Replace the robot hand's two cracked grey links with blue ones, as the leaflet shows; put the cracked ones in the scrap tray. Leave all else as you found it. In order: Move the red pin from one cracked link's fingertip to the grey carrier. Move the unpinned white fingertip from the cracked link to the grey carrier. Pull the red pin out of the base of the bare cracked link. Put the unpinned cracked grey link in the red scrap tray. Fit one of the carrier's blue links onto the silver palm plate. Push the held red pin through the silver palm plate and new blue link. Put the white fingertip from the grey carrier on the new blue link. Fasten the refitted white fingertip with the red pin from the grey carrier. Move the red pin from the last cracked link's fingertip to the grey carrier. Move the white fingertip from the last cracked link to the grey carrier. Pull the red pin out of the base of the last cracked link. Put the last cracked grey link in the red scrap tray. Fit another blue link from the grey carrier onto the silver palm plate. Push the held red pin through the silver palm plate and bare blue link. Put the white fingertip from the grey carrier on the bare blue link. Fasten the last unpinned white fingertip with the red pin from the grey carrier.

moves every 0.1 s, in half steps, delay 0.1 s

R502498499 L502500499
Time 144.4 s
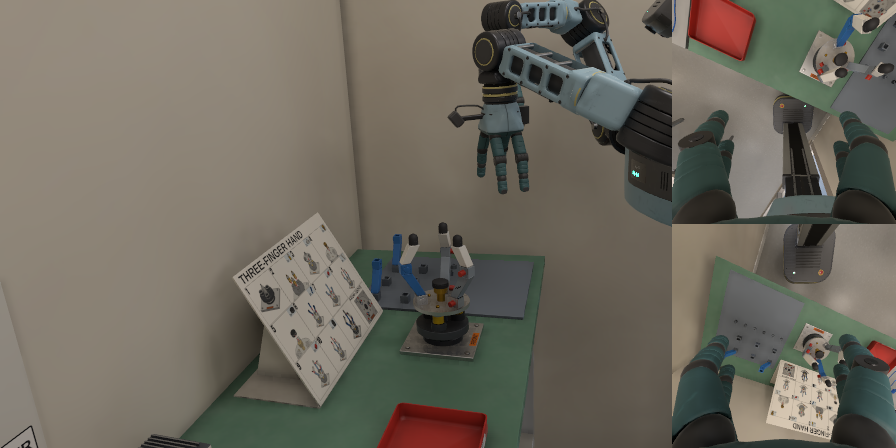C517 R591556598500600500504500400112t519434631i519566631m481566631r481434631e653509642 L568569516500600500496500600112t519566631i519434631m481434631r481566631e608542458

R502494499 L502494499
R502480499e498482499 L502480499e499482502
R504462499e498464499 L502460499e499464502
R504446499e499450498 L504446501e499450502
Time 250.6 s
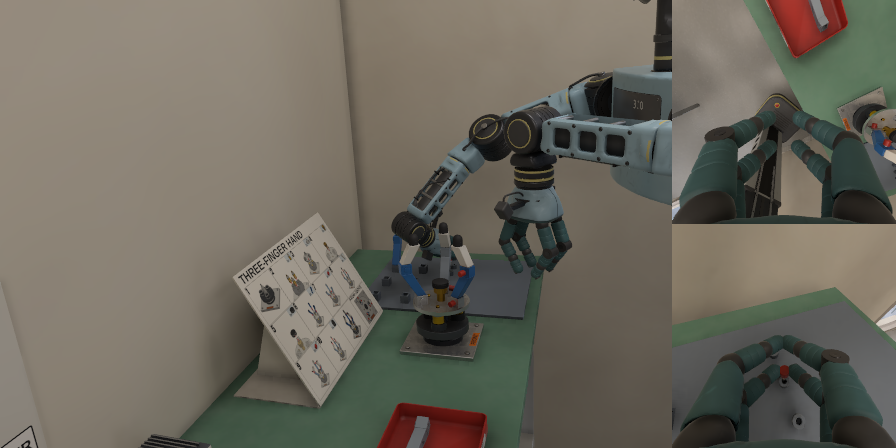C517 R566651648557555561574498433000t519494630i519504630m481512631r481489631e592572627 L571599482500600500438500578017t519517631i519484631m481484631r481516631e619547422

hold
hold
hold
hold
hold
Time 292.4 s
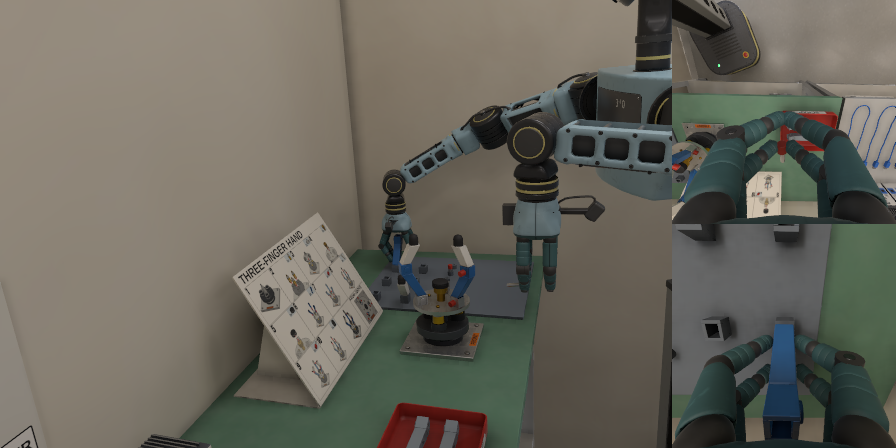C517 R531660669499600498406499535019t519482631i519517631m481518631r481485631e599570656 L567599465501600500465500406000t519505630i519495630m481486631r481509631e633549427

Rt500501500i500498500m500499500
Rt500505497i500489496m500493497r500508497
Rt500509496i500481493m500487494r500515494
Rt500512494i500478490m500483492r500517491
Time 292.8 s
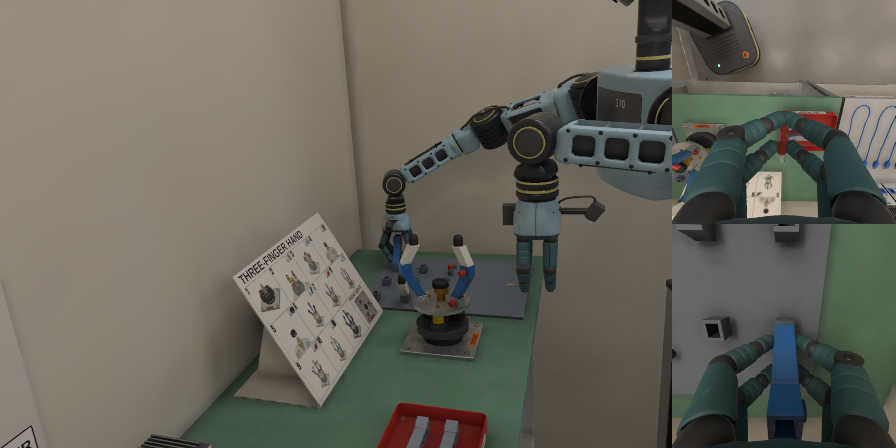C517 R531660669499600498406499535017t519484631i519517632m481514631r481488631e599570656 L567599465501600500465500406000t519505630i519495630m481486631r481509631e633549427

Rt500512495m500488494r500512494
R502494501t500513495i500479491m500490495r500510495
R502482499
R502466499
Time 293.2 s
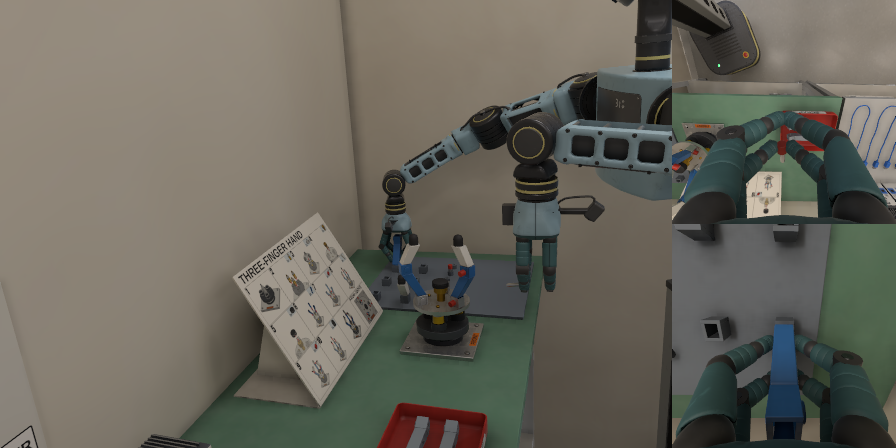C517 R531660669499600498406500535015t519485630i519516631m481507628r481496627e599570656 L567599465501600500465500406000t519505630i519495630m481486631r481509631e633549427

R505454497
R506448493
R508442471e514456524
R513436443e520452528
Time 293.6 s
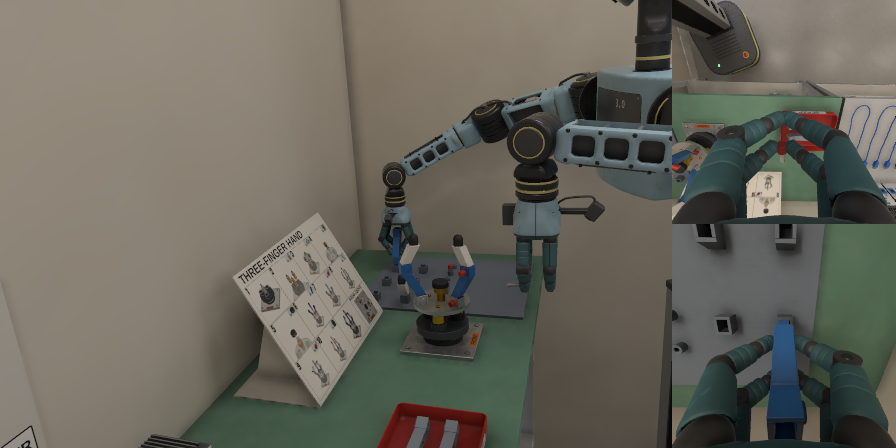C517 R531653669499600498406499535015t519485630i519516631m481507628r481496627e601565660 L567599465501600500465500406000t519505630i519495630m481486631r481509631e633549427

R520434414e518456527
R524434393e515464521
R527438379e506466510
R527442371
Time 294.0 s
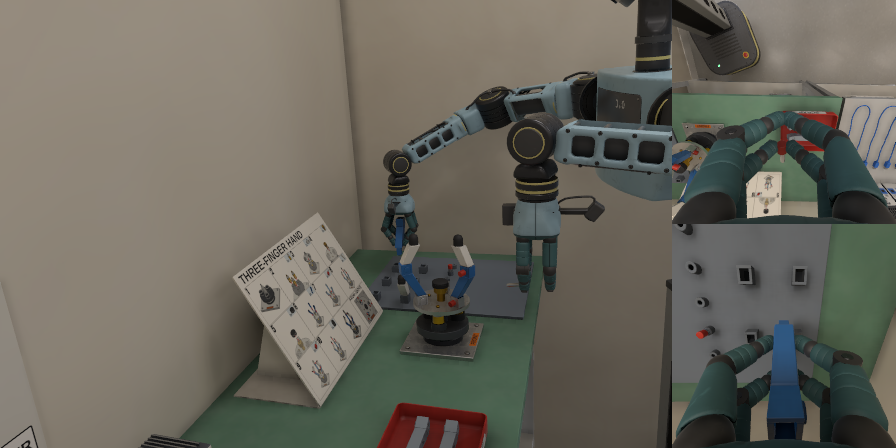C517 R533642656498600499406499535015t519485630i519516631m481507628r481496627e605557665 L567599465501600500465500406000t519505630i519495630m481486631r481509631e633550427

R528448367499500498500
R528452367
R527456364
R527460364e462482470
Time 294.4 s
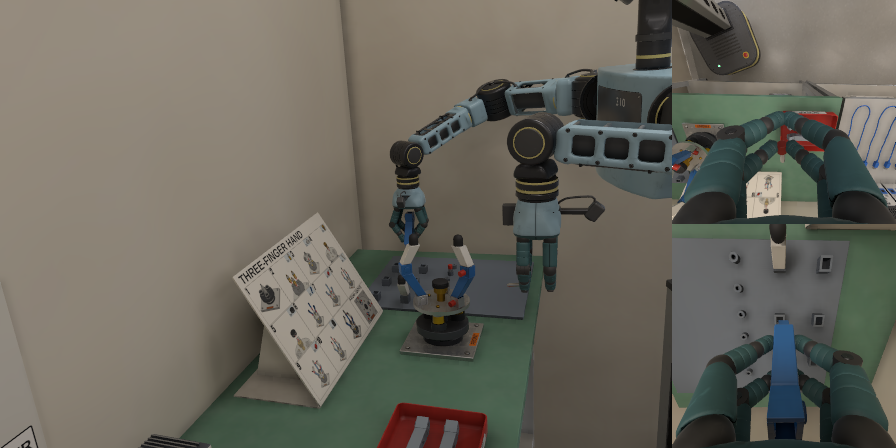C517 R538632633498600499406499535015t519485630i519516631m481507628r481496627e604553665 L567599465501600500465500406000t519505630i519495630m481486631r481509631e633549427

R529464363501498498500
R529468363
R529472363
R529478363e450492437
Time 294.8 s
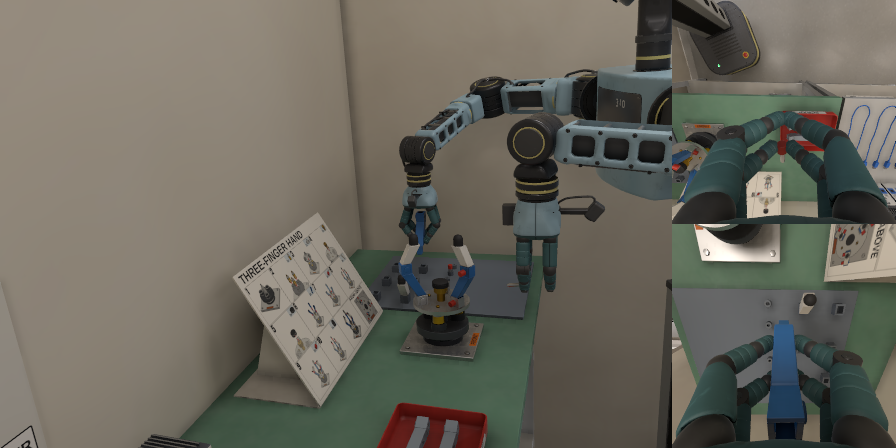C517 R543626609499600500406499534015t519485630i519516631m481507628r481496627e598550659 L567599465501600500465500406000t519505630i519495630m481486631r481509631e633549427

R529484363e447494426
R530492369e450498423
R527504387501498498500e458506425
R522518415e468512440
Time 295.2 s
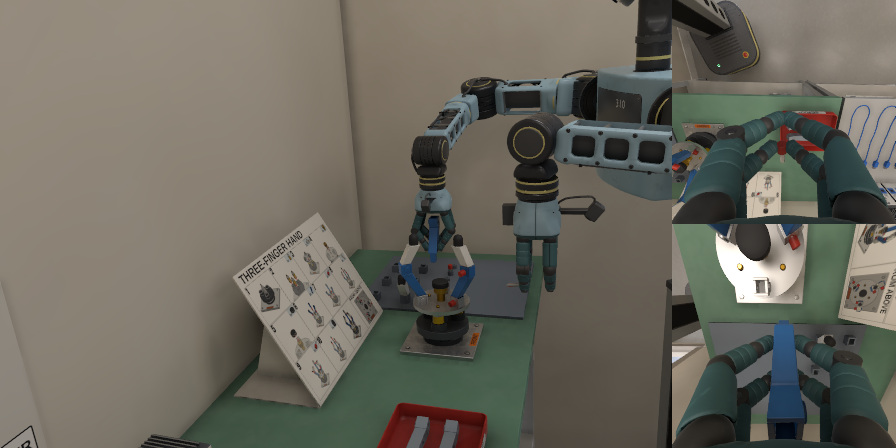C517 R547623585499600500406499534015t519485630i519516631m481507628r481496627e589549647 L567599465501600500465500406000t519505630i519495630m481486631r481509631e633549427

R513530450e480516458
R507536479
R503526497
hold
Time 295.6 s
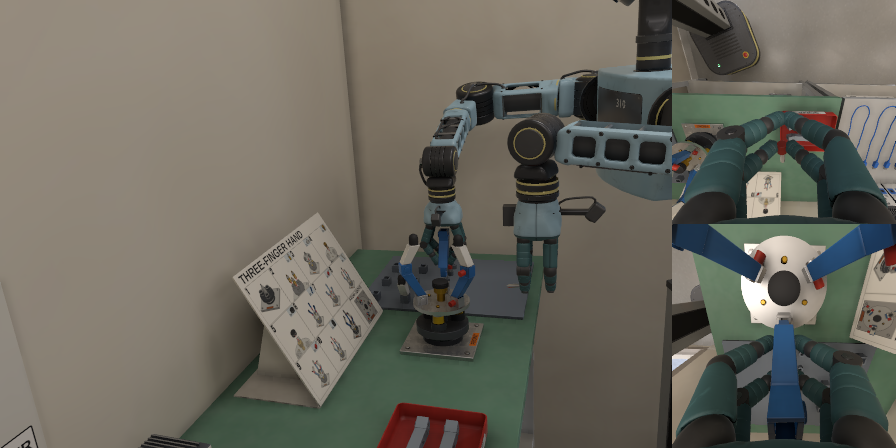C517 R550627574500600501406500533015t519485630i519516631m481507628r481496627e585551638 L567599465501600500465500406000t519505630i519495630m481486631r481509631e633549427

hold
hold
hold
hold
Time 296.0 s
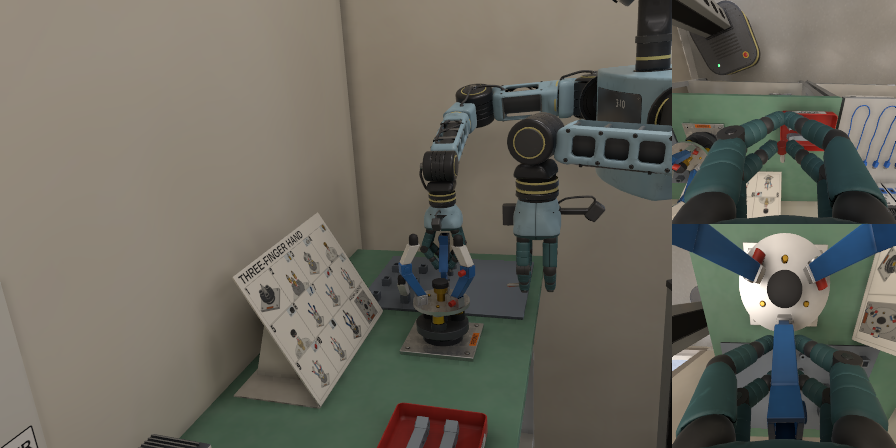C517 R550629573500600500406500533015t519485630i519516631m481507628r481496627e584552638 L567599465501600500465500406000t519505630i519495630m481486631r481509631e633549427

hold
R503500505
hold
hold
Rt500512496i500478490
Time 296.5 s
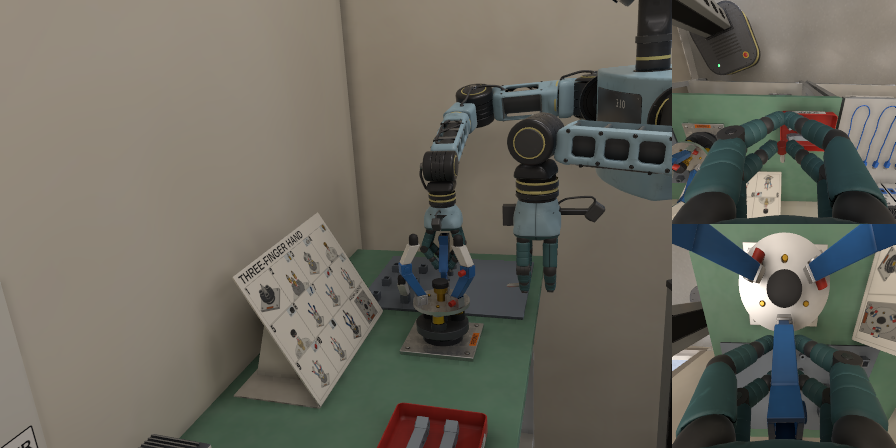C517 R550629574500600500406500533015t519485630i519516631m481507628r481496627e585552638 L567599465501600500465500406000t519505630i519495630m481486631r481509631e633549427

hold
hold
R501502502502500501500
R503508505503500503500
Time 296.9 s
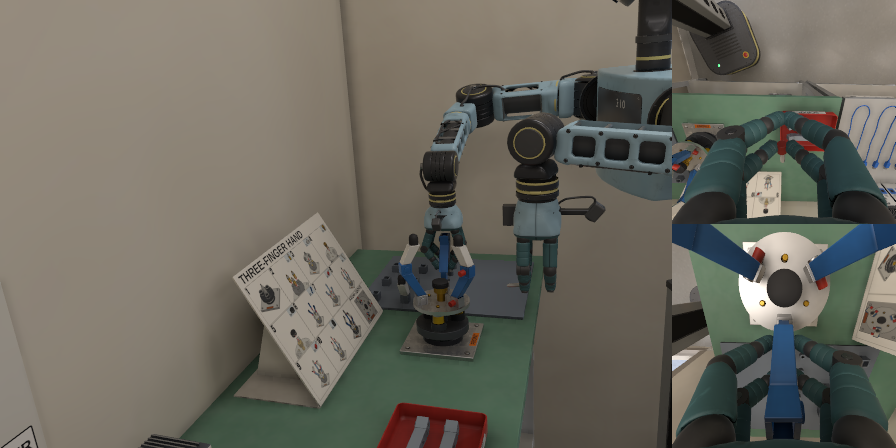C517 R550629574500600500406500533015t519484631i519515631m481507628r481496627e585552638 L567599465501600500465500406000t519505630i519495630m481486631r481509631e633549427

R503514505
R503516503
hold
hold
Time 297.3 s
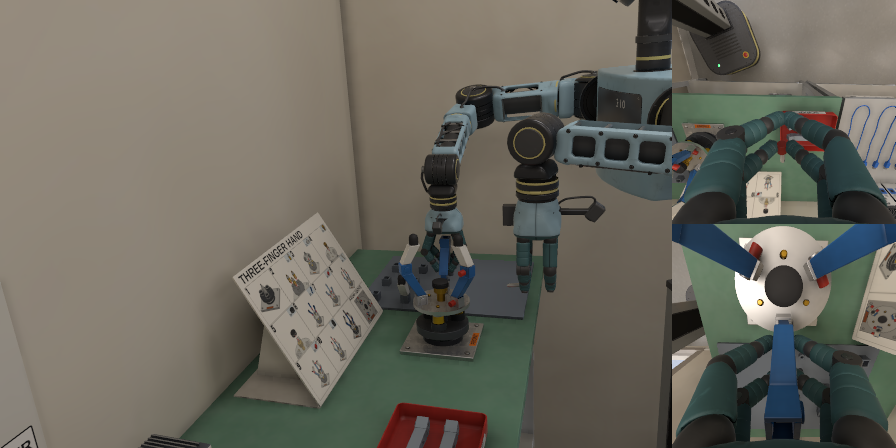C517 R550631574499600502406499533015t519484631i519515631m481507628r481496627e584553638 L567599465501600500465500406000t519505630i519495630m481486631r481509631e633549427

hold
hold
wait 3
R501508502
R501516502
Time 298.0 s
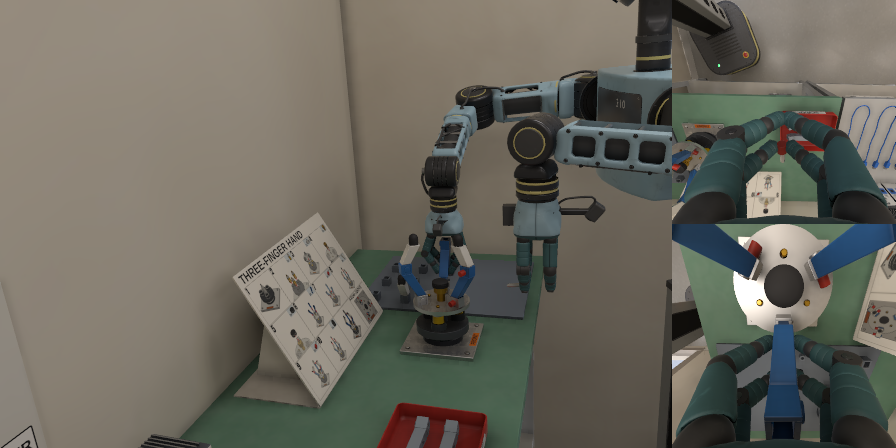C517 R550632574499600502406499533015t519484631i519515631m481507628r481496627e584553638 L567599465501600500465500406000t519505630i519495630m481486631r481509631e633549427

R503522503
R503522503
R504516501
hold
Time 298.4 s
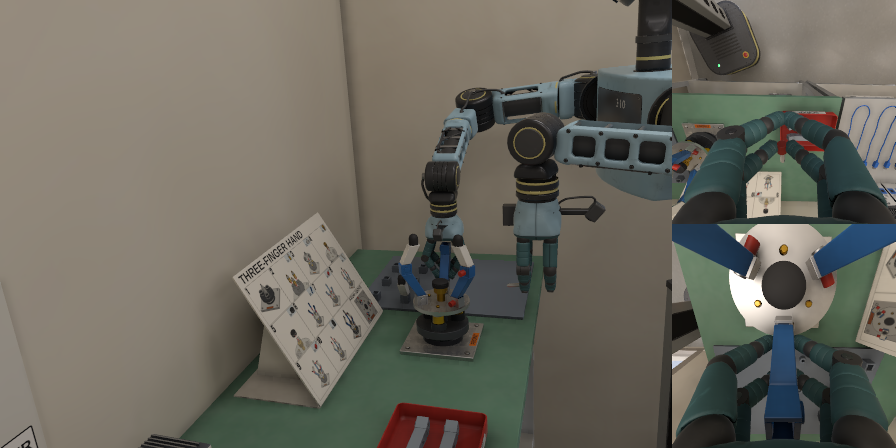C517 R550636574499600502406499533015t519484631i519515631m481507628r481496627e584555637 L567599465501600500465500406000t519505630i519495630m481486631r481509631e633549427

hold
hold
R501500502
Rt500506498i500489496m500495498r500505498
Rt500499500i500501500m500501500r500501500
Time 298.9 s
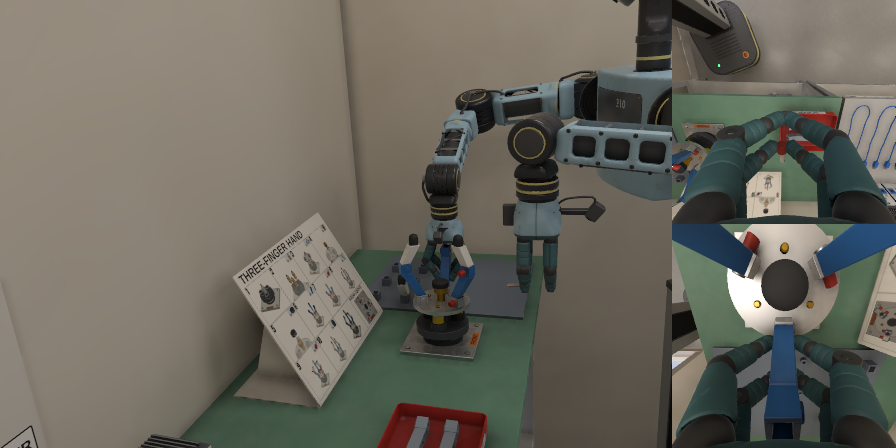C517 R550637574499600502406499533015t519484631i519515631m481507628r481496627e584555637 L567599465501600500465500406000t519505630i519495630m481486631r481509631e633549427

Rt500498500i500502500m500502500r500498500
Rt500496500i500504500m500504500r500496500
Rt500493500i500506500m500508501r500488501
Ri500506500m500510502r500487502
Rt500498500i500503500m500509502r500488502
